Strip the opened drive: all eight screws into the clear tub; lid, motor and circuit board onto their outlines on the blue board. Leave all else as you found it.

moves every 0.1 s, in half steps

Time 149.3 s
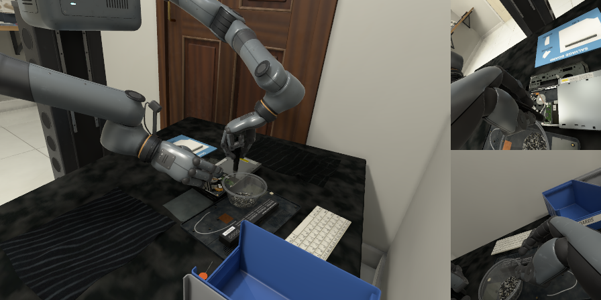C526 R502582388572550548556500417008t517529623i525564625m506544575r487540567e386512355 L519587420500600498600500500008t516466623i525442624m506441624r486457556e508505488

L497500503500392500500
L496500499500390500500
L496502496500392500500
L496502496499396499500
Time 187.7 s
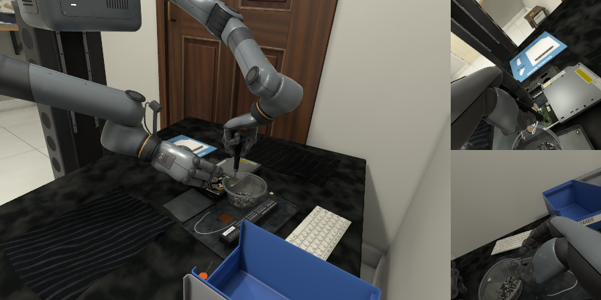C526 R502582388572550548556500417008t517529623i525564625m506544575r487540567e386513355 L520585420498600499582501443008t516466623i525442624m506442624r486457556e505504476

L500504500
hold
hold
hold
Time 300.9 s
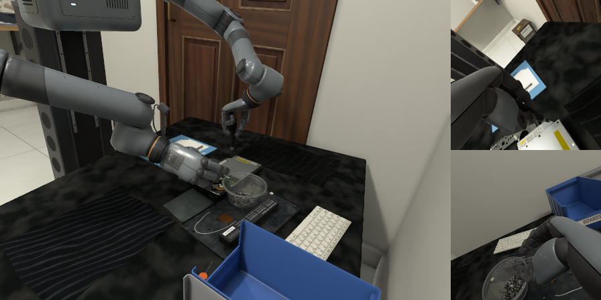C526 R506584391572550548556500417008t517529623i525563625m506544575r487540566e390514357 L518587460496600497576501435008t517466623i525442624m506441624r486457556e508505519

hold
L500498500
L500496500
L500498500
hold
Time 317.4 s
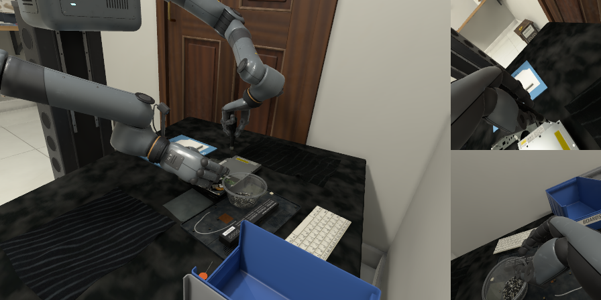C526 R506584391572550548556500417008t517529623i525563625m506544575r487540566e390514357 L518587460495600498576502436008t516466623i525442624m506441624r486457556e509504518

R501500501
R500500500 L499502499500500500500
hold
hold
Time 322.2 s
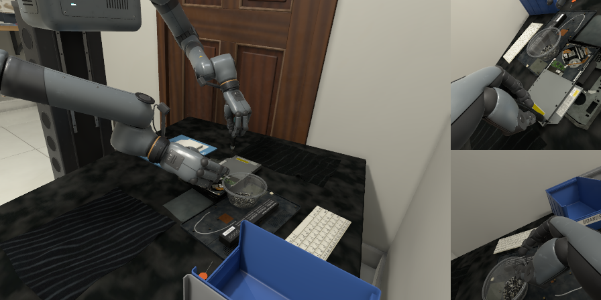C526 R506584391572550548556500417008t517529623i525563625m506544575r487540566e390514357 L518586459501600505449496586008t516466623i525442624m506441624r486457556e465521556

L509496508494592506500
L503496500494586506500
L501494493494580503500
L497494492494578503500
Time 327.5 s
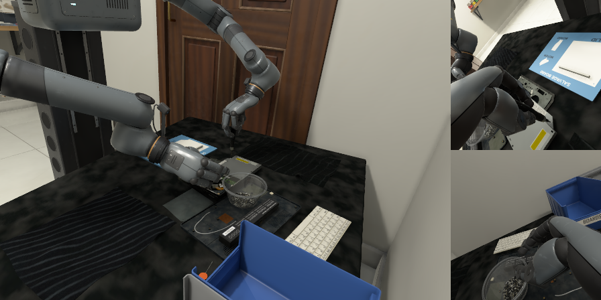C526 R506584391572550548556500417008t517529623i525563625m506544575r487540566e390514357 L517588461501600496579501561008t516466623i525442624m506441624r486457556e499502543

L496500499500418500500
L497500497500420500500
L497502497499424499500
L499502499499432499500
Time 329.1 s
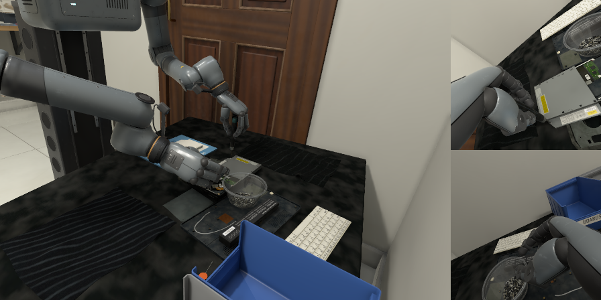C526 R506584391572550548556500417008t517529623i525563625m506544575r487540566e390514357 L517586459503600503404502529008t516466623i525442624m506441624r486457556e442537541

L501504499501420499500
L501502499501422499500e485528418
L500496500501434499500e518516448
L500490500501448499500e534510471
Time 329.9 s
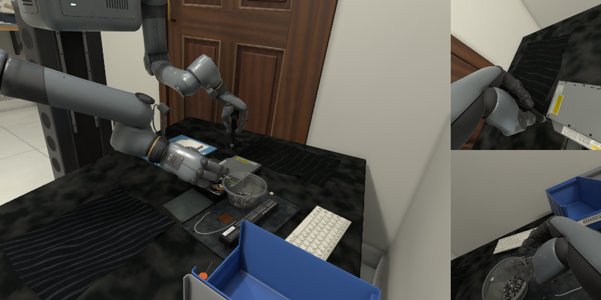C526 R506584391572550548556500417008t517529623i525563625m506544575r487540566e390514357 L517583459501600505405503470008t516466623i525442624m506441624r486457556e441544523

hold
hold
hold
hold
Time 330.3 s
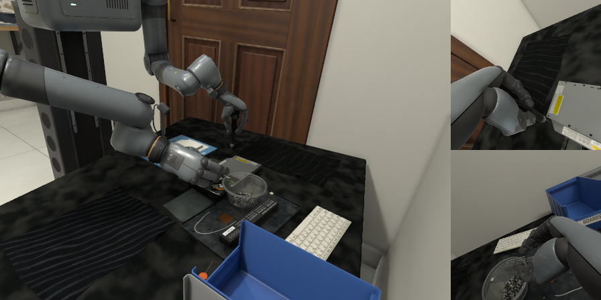C526 R506584391572550548556500417008t517529623i525563625m506544575r487540566e390514357 L518583459501600505405503470008t516466623i525442624m506441624r486457556e441544523

L500500497500544506500
L501500496500590508500e528468597
L501500499500606508500
L503500500499610507500e563438610
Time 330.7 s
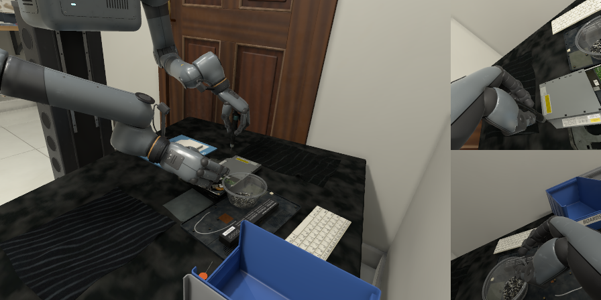C526 R506584391572550548556499417008t517529623i525563625m506544575r487540566e390514357 L518584458499600506405498532008t516466623i525442624m506441624r486457556e447538539

L503500500497610509500
L501498501496608507500
L503498506494602506500
L507498510494594506500
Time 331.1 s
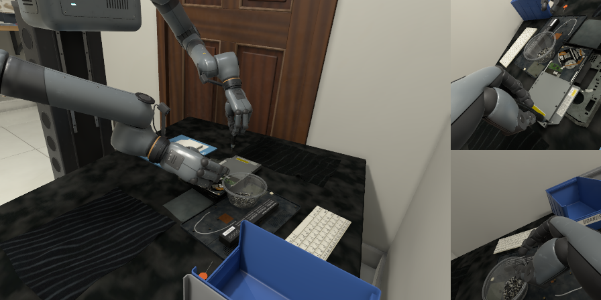C526 R506584391572550548556500417008t517529623i525563625m506544575r487540566e390514357 L518584459500600505448496585008t516466623i525442624m506441624r486457556e467520557

L507498504494592506500
L501498496494590506500
L499498493494588506500
L494498494494590506500
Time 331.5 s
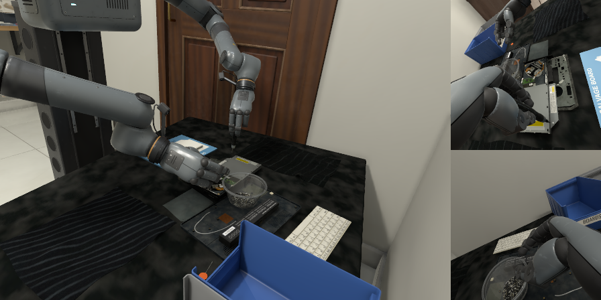C526 R506584390572550548556500417008t517529623i525563625m506544575r487540566e390514357 L518585459499600502521498598008t516466623i525442624m506441624r486457556e489500555

L493498496493594507500
L499500501493602507500
L504502507493608507500
L506502506494608506500
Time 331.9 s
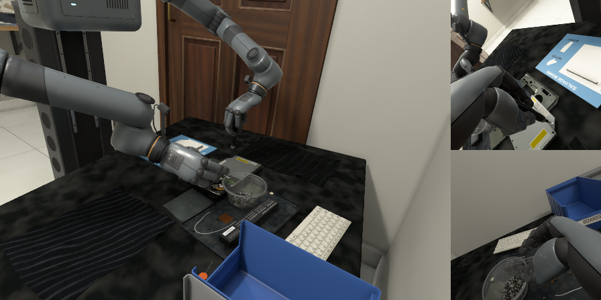C526 R506584391572550548556500417008t517529623i525563625m506544575r487540566e390514357 L518586459496600499583503555008t516466623i525442624m506441624r486457556e498504542

L503502503494608506500
L501500501496610504500
L500500503496610501500
L499500501494610500500
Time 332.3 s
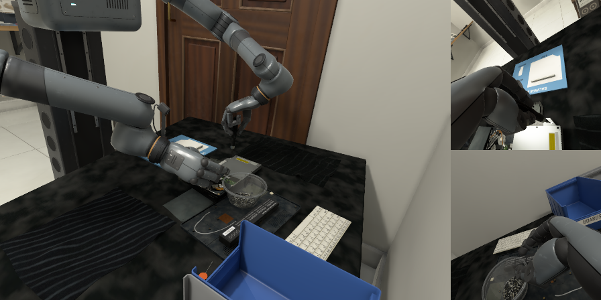C526 R506584390572550548556500417008t517529623i525563625m506544575r487540566e390514357 L518586460494600499597505477008t516466623i525442624m506441624r486457556e505508525

L497502503494600497500
L497504503496570496500
L494504503499542496500e507492490
L497504503500518497500
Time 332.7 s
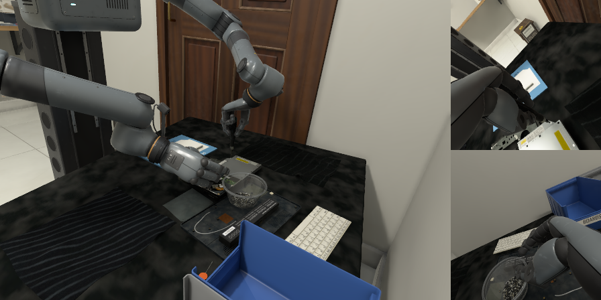C526 R506584391572550548556500417008t517529623i525563625m506544575r487540566e390514357 L518587460496600498577502436008t516466623i525442624m506441624r486457556e507507519

hold
L500502500
hold
hold
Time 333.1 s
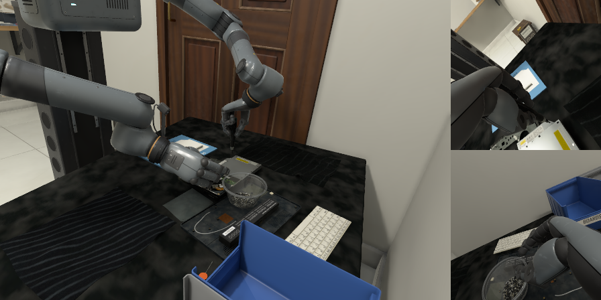C526 R506584391572550548556500417008t517529623i525563625m506544575r487540566e390514357 L518587460496600498576502435008t516466623i525442624m506441624r486457556e507507518

hold
hold
hold
L499498501
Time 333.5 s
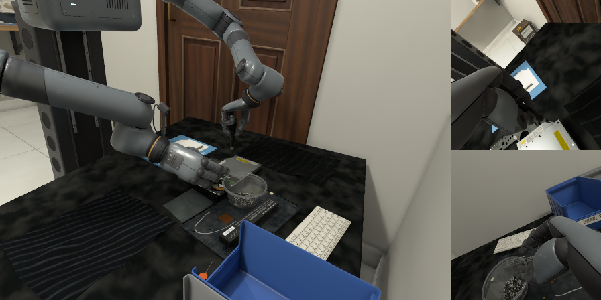C526 R506584391572550548556500417008t517529623i525563625m506544575r487540566e390514357 L518587460496600498576502435008t516466623i525442624m506441624r486457556e507507518

L497496500
L500498500
L500502500
hold
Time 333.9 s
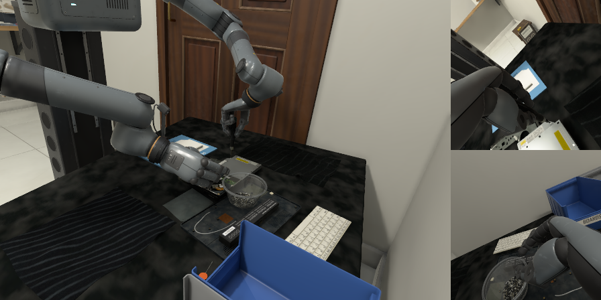C526 R506584391572550548556500417008t517529623i525563625m506544575r487540566e390514357 L518587460496600498576502435008t516466623i525442624m506441624r486457556e507507519

hold
L500500500
hold
L500500500500498500500
L500500500500482500500
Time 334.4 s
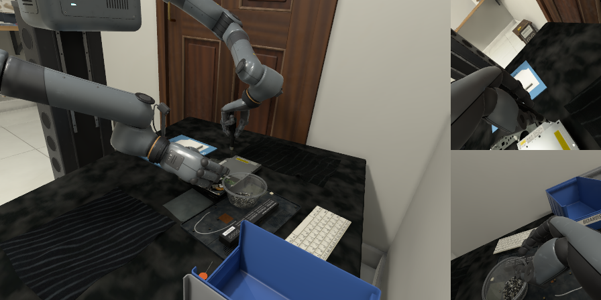C526 R506584391572550548556500417008t517529623i525563625m506544575r487540566e390514357 L518587460496600498577502436008t516466623i525442624m506441624r486457556e507507519

L501502501500460500500
L501502501500442500500
L499502501500428500500
L497502503500422500500
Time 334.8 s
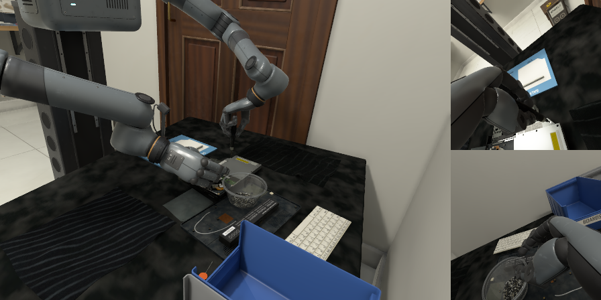C526 R506584391572550548556500417008t517529623i525563625m506544575r487540566e390514357 L518588460497600497596502471008t516466623i525442624m506441624r486457556e505508524

L497502503500420500500
L499502501499420499500
L497502500499420499500
L497500500500420500500
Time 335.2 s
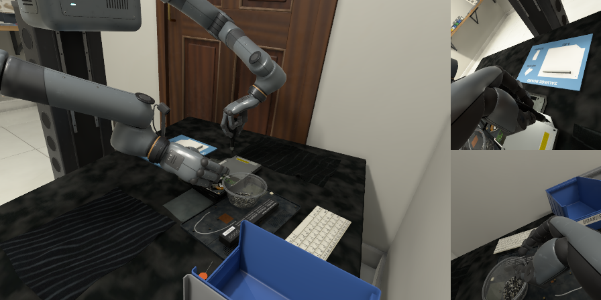C526 R506584391572550548556500417008t517529623i525563625m506544575r487540566e390514357 L517588461500600496595501531008t516466623i525442624m506441624r486457556e500507537

L497500500500420500500e469482562
L496502499499420499500
L494502497499422499500
L494502497499422499500
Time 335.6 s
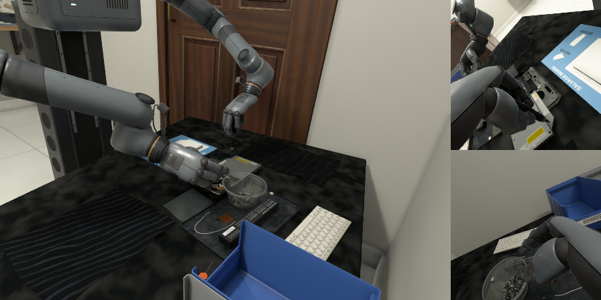C526 R506584391572550548556500417008t517529623i525563625m506544575r487540566e390514357 L517587460502600497561502579008t516466623i525442624m506441624r486457556e493503549

L497502497501424499500
L497502497500430500500
L497502497499436499500
L500500500499438499500e445530527
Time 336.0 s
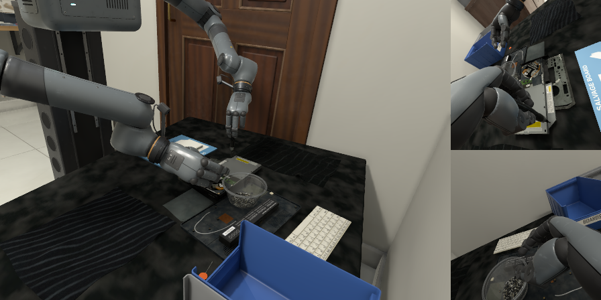C526 R506584391572550548556500417008t517529623i525563625m506544575r487540566e390514357 L516587460503600498512501599008t516466623i525442624m506441624r486457556e486501558

L501502501499438499500
L500502500500432497500
L500502500500426497500e380602488
L500502500500422497500
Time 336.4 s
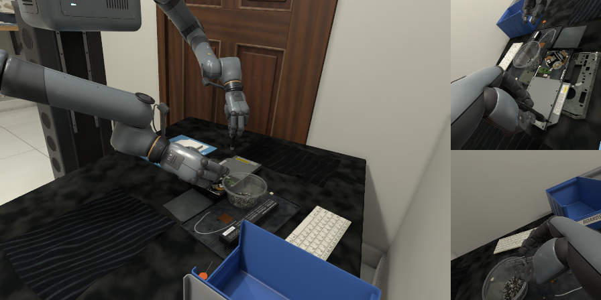C526 R506584391572550548556500417008t517529623i525563625m506544575r487540566e390514357 L517587460504600499469502595008t516466623i524442624m506441624r486457556e467517559

L499502499501420499500
L499502496501420499500
L499502496503418497500
L500502497503420497500t506465483m500520489
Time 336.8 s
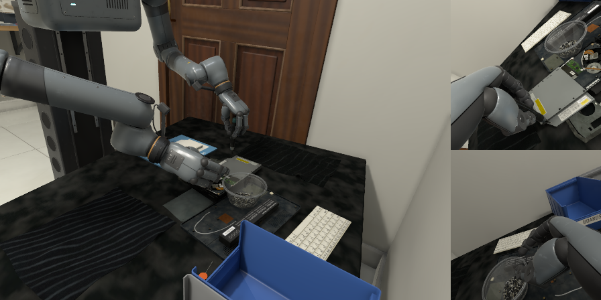C526 R506584391572550548556500417008t517529623i525563625m506544575r487540566e390514357 L517586459503600502416502555008t516466623i525442624m506441624r486457556e443535545

L500502497501420499500
L500504497501420499500e464532411
L500502497503422500500e508522438
L500496497503434500500e528514457
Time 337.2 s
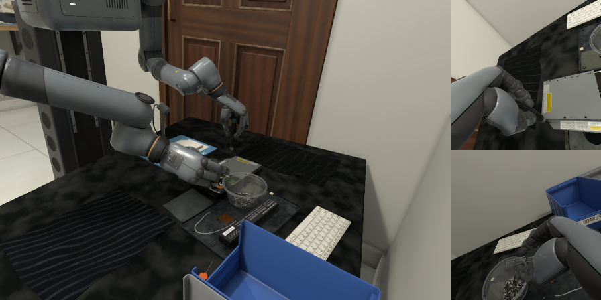C526 R506584390572550548556500417008t517529623i525563625m506544575r487540566e390514357 L517586459502600504400502499008t517466623i525442624m506441624r486457556e435542528

L501490499501448499500e528510469
L500484500501470499500e523506486
L500482500e518500501
L500488500e510498504
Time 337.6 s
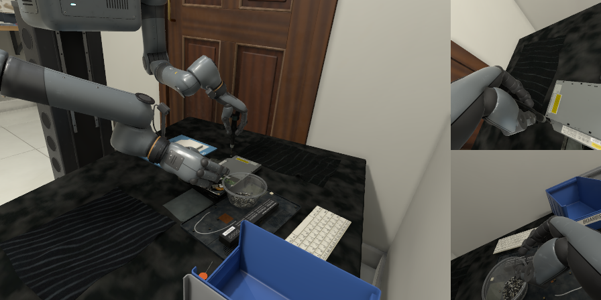C526 R506584390572550548556500417008t517529623i525563625m506544575r487540566e390514357 L518584459501600504403502474008t517466623i525442624m506441624r486457556e440543524

Le503500503
hold
hold
L500490492500508500500
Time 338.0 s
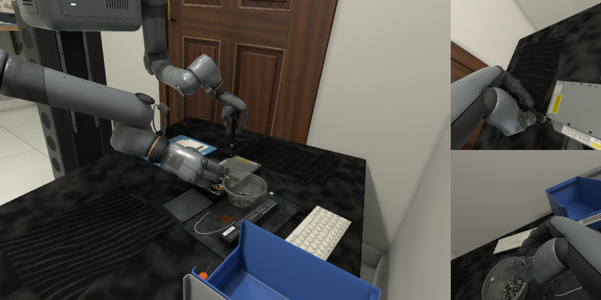C526 R506584391572550548556500417008t517529623i525563625m506544575r487540566e390514357 L517583459501600505403502475008t517466623i525442624m506441624r486457556e441543524

L501482479499520501500
L504474456499540501500
L505470435500558500500
L505468421500572500500e558492512
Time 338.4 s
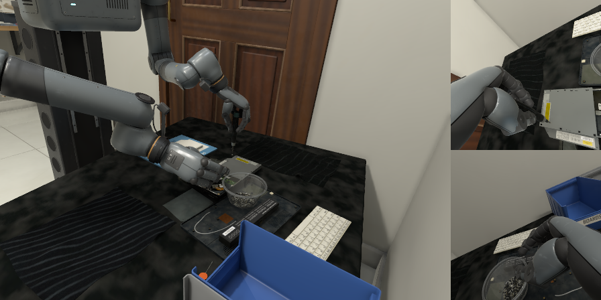C526 R506584391572550548556500417008t517529623i525563625m506544575r487540566e390514357 L518578450502600504400502503008t517466623i525442624m506441624r486457556e446543526

L505470415499578501500e571488511
L505468412499580501500
L506468414499580501500
R507502504 L506466414499580501500
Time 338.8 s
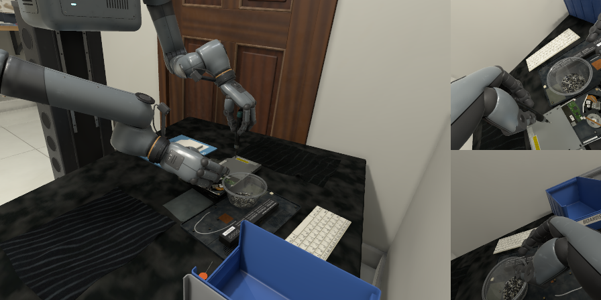C526 R506584391572550548556500417008t517529623i525563625m506544575r487540566e390514357 L519572431504600503419501558008t517466623i525442624m506441624r486457556e462540526

R517506511 L508466415499580501500
R530514521 L508466418497578503500
R543518531 L508464418497578503500
R548520534 L508464418499576501500
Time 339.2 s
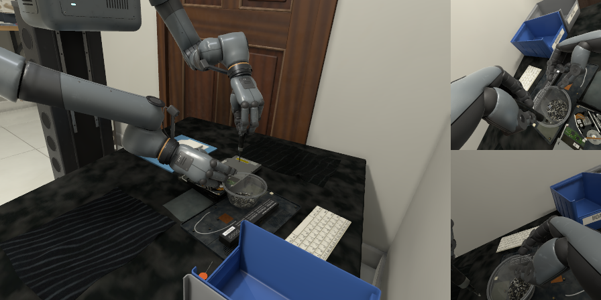C526 R513587395572550548556500417008t517529623i525563625m506544575r487540566e396517360 L520565413504600501465501594008t517466623i525442624m506441624r486457556e482533519

R547518532 L508470426499568501500
R536514524 L505486446497550503500
R521508515 L504504467497532503500
R509502506 L500518486499514501500
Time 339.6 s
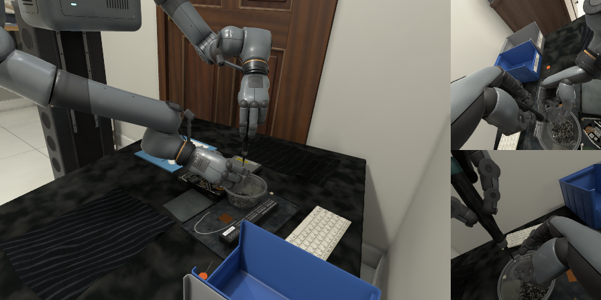C526 R521590400572550548556500417008t517529623i525563625m506544575r487540566e404520366 L521562401504600499504501600008t517466623i525442624m506441624r486457556e494526510

R503500503 L499524496
L500524500
L500516500
hold
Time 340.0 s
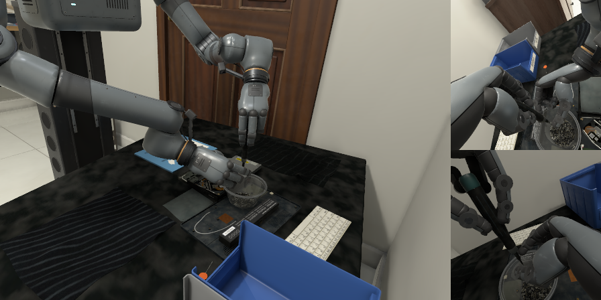C526 R521590400572550548556500417008t517529623i525563625m506544575r487540566e405521367 L521567401503600498505501600008t517466623i525442624m506441624r486457556e493526509

hold
hold
hold
hold
L501500501
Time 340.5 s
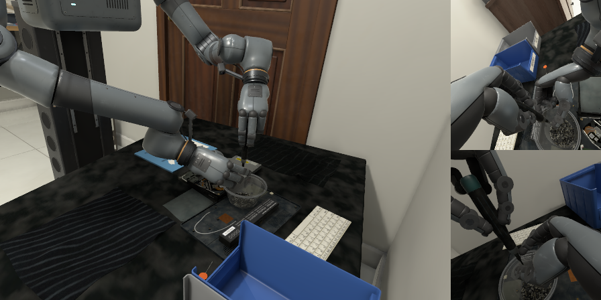C526 R521590400572550548556500417008t517529623i525563625m506544575r487540566e404521367 L521567401503600498505501600008t517466623i525442624m506441624r486457556e493527509

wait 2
L500498500
hold
Rt500503500i500495499
Rt500505500i499493499 Lt504465483
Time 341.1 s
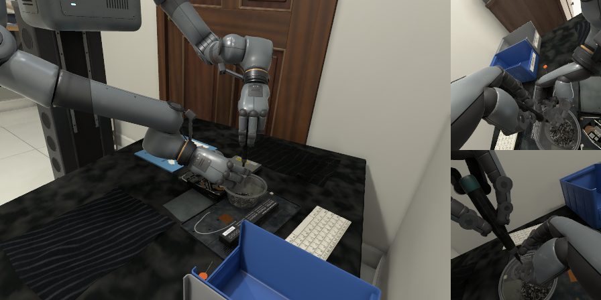C526 R521590400572550548556500417007t517529623i525562625m506544575r487540566e404521367 L521567401503600498505501600008t517466623i525442624m506441624r486457556e493526509

hold
Rt500504500i500496500
Rt500504500i500496500
Rt500504500i500496500
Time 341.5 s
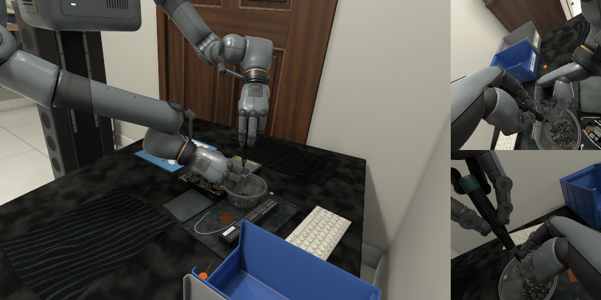C526 R521590400572550548556500417000t517535623i524556625m506544575r487540566e404521367 L521567401503600498505501600008t517466623i525442624m506441624r486457556e493526509

Rt500504500i500496500
Rt500501500i500498500
Rt500502499i500498499m500500499r500500499
Rt500504499i500497499m500500497r500500498
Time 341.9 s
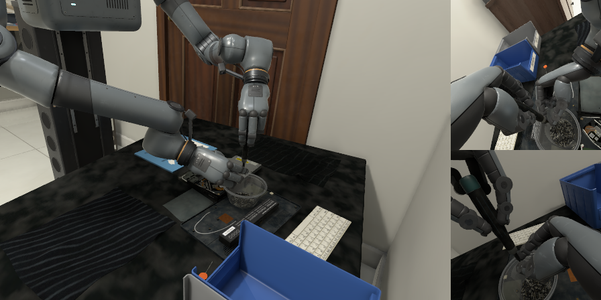C526 R521590400572550548556500417000t517536624i524554625m506544574r487540566e404521367 L521567401504600498505501600008t517466623i525442624m506441624r486457556e493526509

Ri500496499r500500497
hold
Rm500500499
Rm500500499
hold
L500494500
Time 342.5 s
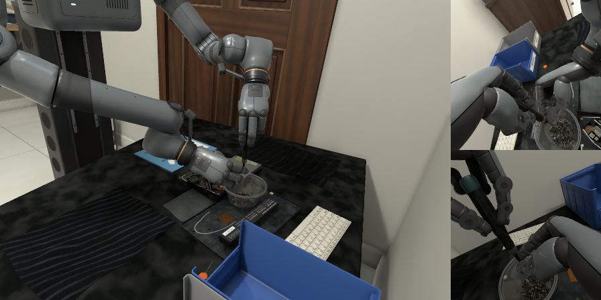C526 R521590400572550548556500417000t517537624i524553625m506544571r487540563e404521367 L521567401503600499505501600008t517466623i525442624m506441624r486457556e493526509

L500488500
L500482500
L497478500
L499472499
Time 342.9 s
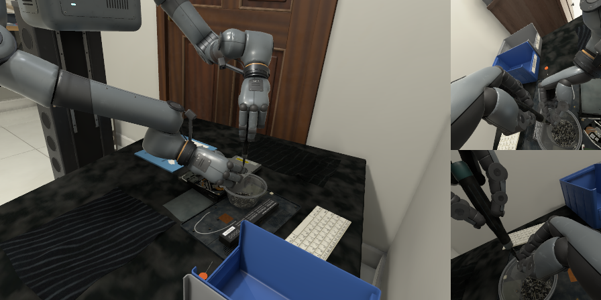C526 R521590400572550548556500417000t517540623i524550624m506544571r487540563e404521367 L521563401504600498505501600008t516466623i525442624m506441624r486457556e494526509

L500470500
L500478500
hold
hold
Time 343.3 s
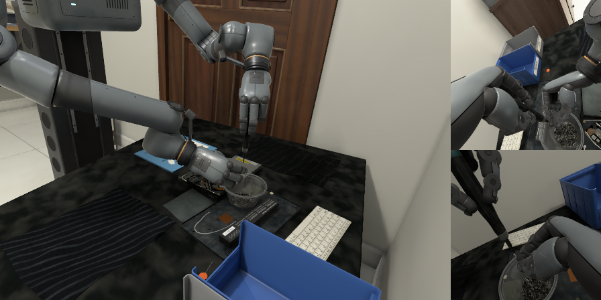C526 R521590400572550548556500417000t516539623i524551624m506544571r487540563e404521367 L521559401503600498505501600008t516466623i525442624m506441624r486457556e495525509

hold
Rt501500500i500500499 L500500503499500499500
Rt500496500i500505500m500500501r500500501
Rt500492501i501511501m500500503r500500503 L499504501
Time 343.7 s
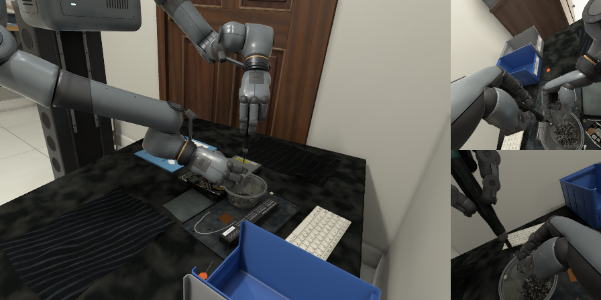C526 R521590400572550548556500417000t517537623i524554624m506544572r487540564e404521367 L521559401504600498505502600008t516466623i525442624m506441624r486457556e494525510

Rt500491501i501512501m500500504 L500508500
Rr500500502 L500518500
Rt500496500m500500501 L500524500
Ri500501500 L499528501
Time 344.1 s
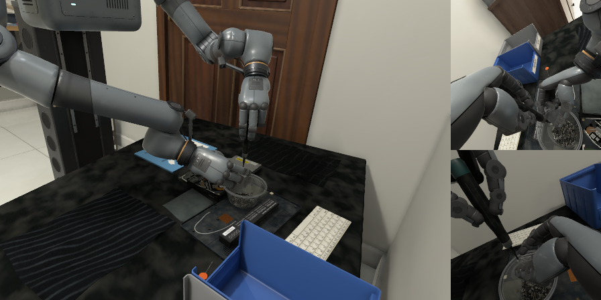C526 R521590400572550548556500417008t516529624i525564625m506544575r487540566e404521367 L521563401504600498505502600008t516466623i525442624m506441624r486457556e494526510

L500528500
L500518500
hold
hold
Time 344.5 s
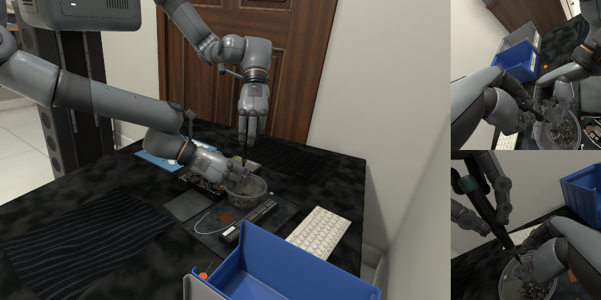C526 R521590400572550548556500417009t516529624i525564625m506544575r487540566e404521367 L521567401504600498505502600008t516466623i525442624m506441624r486457556e493527510

Rt501504500i500497500
Rt500506500i499495500
Rt500506500i499495500 L500500500
Rt500505500i499494500
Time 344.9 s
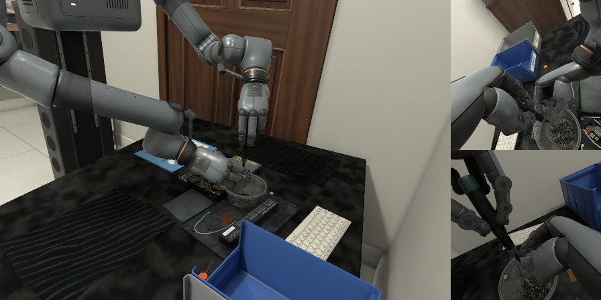C526 R521590400572550548556500417000t517534624i525559625m506544575r487540566e404521367 L521567401504600498505502600008t516466623i525442624m506441624r486457556e493527510

Rt500505500i499494500
Rt500505500i499494500
Ri499494500
Rt501503499i500497499m500500499r500500499
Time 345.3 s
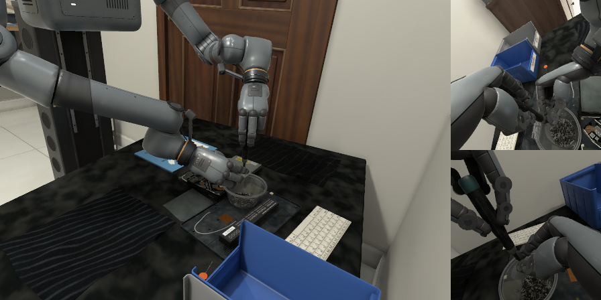C526 R521590400572550548556500417000t517538624i524554626m506544575r487540566e404521367 L521567401504600498505502600008t516466623i525442624m506441624r486457556e493527510

Ri500497498m500500498r500500498
Rt501506498i500495498m500500497
Ri500497499r500500498
Rm500500498
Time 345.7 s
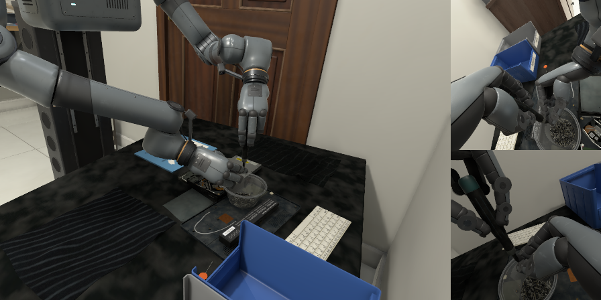C526 R521590400572550548556500417000t516537624i524551625m506544572r487540564e404521367 L521567401504600498505502600008t516466623i525442624m506441624r486457556e493527510

hold
L500494500
L500490500
L499482499
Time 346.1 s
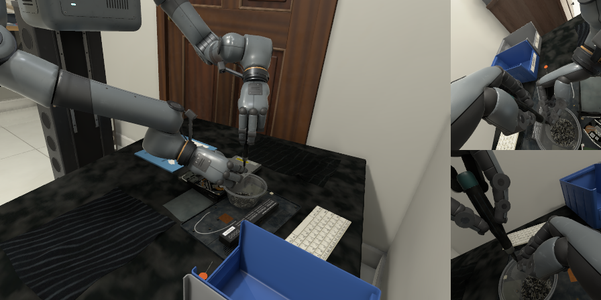C526 R521590400572550548556500417000t517540623i524549624m506544571r487540564e405520367 L521565401504600498505502600008t516466623i525442624m506441624r486457556e493526510

Ri500498499r500501499 L499478499
Rt500504500 L500472500
L500468500
Rt501503500i500502501r500500501 L500478500
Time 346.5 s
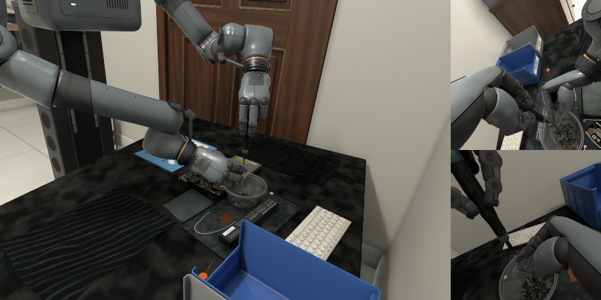C526 R521590400572550548556500417000t515540624i524548624m506544571r487541563e404521367 L521559401504600498505502600008t516466623i525442624m506441624r486457556e494525510

Rt501503500i500503501m500500502r500499502
Rr500499503
Rm500500503
hold
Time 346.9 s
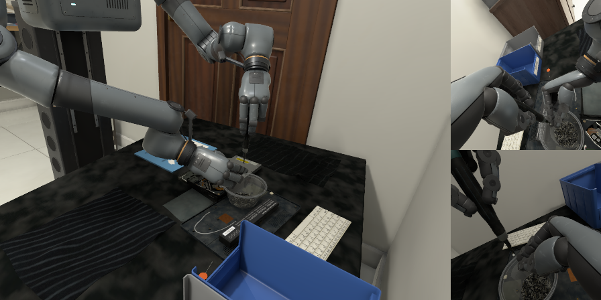C526 R521590400572550548556500417000t515541624i524551625m506544574r487540566e404521367 L521559401504600498505502600008t516466623i525442624m506441624r486457556e495525510

Rr500500501
hold
hold
hold
